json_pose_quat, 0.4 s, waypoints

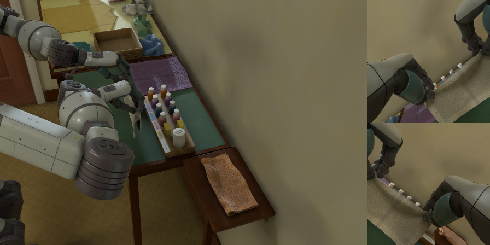R 610 -24 165, 51 0 -86, 85 14 51, 0, tips 22 48 154, 30 69 156, 6 68 155. L 610 157 163, 51 -1 -86, -85 14 -50, 0, tips 22 -47 154, 30 -68 156, 6 -65 156. Base. Camera 379 -1128 1134, 26 68 -68, 94 -33 3
{"right": {"position": [0.610, -0.024, 0.165], "rotation": [0.201, 0.631, 0.729, 0.175], "gripper": 0.000, "thumb": [0.022, 0.048, 0.154], "index": [0.030, 0.069, 0.156], "middle": [0.006, 0.068, 0.155]}, "left": {"position": [0.610, 0.157, 0.163], "rotation": [0.196, -0.633, 0.728, -0.174], "gripper": 0.000, "thumb": [0.022, -0.047, 0.154], "index": [0.030, -0.068, 0.156], "middle": [0.006, -0.065, 0.156]}, "base": [0.000, 0.000, 0.000]}

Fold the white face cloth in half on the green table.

{"right": {"position": [0.600, -0.025, 0.137], "rotation": [0.202, 0.633, 0.726, 0.177], "thumb": [0.023, 0.069, 0.147], "index": [0.029, 0.052, 0.150], "middle": [0.006, 0.061, 0.151]}, "left": {"position": [0.599, 0.157, 0.135], "rotation": [0.199, -0.632, 0.728, -0.175], "thumb": [0.024, -0.069, 0.146], "index": [0.029, -0.052, 0.150], "middle": [0.006, -0.057, 0.151]}}
